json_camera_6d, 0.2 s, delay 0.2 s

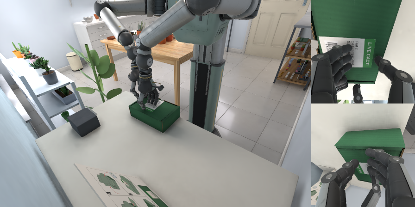R -82 -42 903, 14 98 14, 73 -20 66, 17, tips 0 -18 144, 23 14 146, 0 16 146, -23 16 146. L -40 4 850, 4 84 54, -60 45 -66, 48, tips 0 34 145, 23 -32 146, 0 -32 146, -23 -32 146. Base. Camera 1386, -9 -81 -58
{"right": {"position": [-0.082, -0.042, 0.903], "rotation": [-0.673, -0.007, 0.740, 0.726, -0.198, 0.658], "gripper": 0.017, "thumb": [0.000, -0.018, 0.144], "index": [0.023, 0.014, 0.146], "middle": [0.000, 0.016, 0.146], "ring": [-0.023, 0.016, 0.146]}, "left": {"position": [-0.040, 0.004, 0.850], "rotation": [0.795, 0.298, -0.528, -0.605, 0.450, -0.657], "gripper": 0.048, "thumb": [0.000, 0.034, 0.145], "index": [0.023, -0.032, 0.146], "middle": [0.000, -0.032, 0.146], "ring": [-0.023, -0.032, 0.146]}, "base": [0.000, 0.000, 0.000]}

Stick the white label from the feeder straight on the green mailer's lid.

{"right": {"position": [-0.081, -0.039, 0.905], "rotation": [-0.671, -0.005, 0.742, 0.727, -0.201, 0.656], "gripper": 0.017, "thumb": [0.000, -0.018, 0.144], "index": [0.023, 0.028, 0.150], "middle": [0.000, 0.017, 0.146], "ring": [-0.023, 0.016, 0.146]}, "left": {"position": [-0.043, 0.008, 0.851], "rotation": [0.779, 0.311, -0.545, -0.626, 0.443, -0.642], "gripper": 0.048, "thumb": [0.000, 0.033, 0.145], "index": [0.023, -0.031, 0.146], "middle": [0.000, -0.032, 0.146], "ring": [-0.023, -0.032, 0.146]}, "base": [0.000, 0.000, 0.000]}
